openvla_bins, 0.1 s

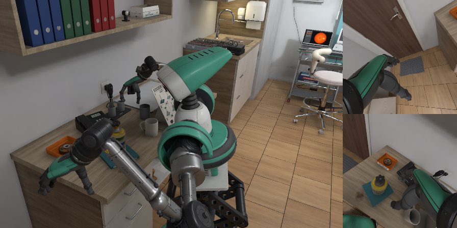R -212 -70 1441, -5 97 22, -94 -13 33, 70, tips 15 4 124, 24 90 125, 6 89 125, -10 40 66, -21 39 60. L -279 205 767, -3 89 46, 99 9 -12, 96, tips 15 12 123, 21 -106 124, 4 -106 125, -13 -107 122, -28 -104 102. Base. Camera 914, 3 -89 -46

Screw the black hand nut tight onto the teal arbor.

131 124 130 126 115 123 186 128 128 128 128 128 128 128 128 128 128 128 128 128 128 128 128 128 128 128 128 128 255 128 128 128 128 128 128 128 128 128 128 128 128 128 128 128 128 128 128
